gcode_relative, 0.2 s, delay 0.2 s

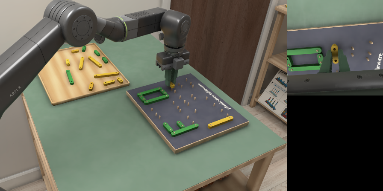R 777 -256 51, 0 0 -100, 84 -55 0, 13. Base. Camera -85 -585 654, 72 36 -59, 47 -88 3

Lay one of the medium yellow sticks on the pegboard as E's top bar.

G91 G1 X0.4 Y0.3 Z-7.2 A0.0 B0.0 C0.0 S0.3
